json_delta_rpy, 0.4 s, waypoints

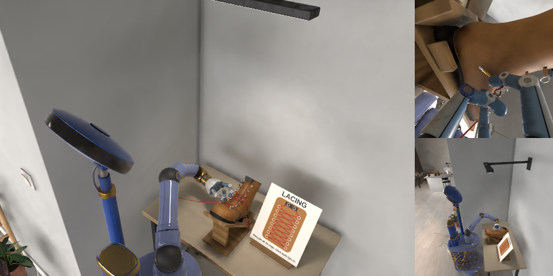R 514 25 952, -15 -98 -11, 1 -11 99, 25, tips 0 27 100, 15 9 133, -15 9 133. Base. Camera -517 -618 2174, 65 50 -57, 62 -79 2

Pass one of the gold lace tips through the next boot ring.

{"arm": {"position": {"x": 0.0, "y": -12.8, "z": -6.5}, "thumb": {"thumb_x": 0.0, "thumb_y": 1.6, "thumb_z": 0.2}, "index": {"index_x": -0.4, "index_y": 0.4, "index_z": 0.6}, "middle": {"middle_x": -0.6, "middle_y": 0.5, "middle_z": 0.5}}}
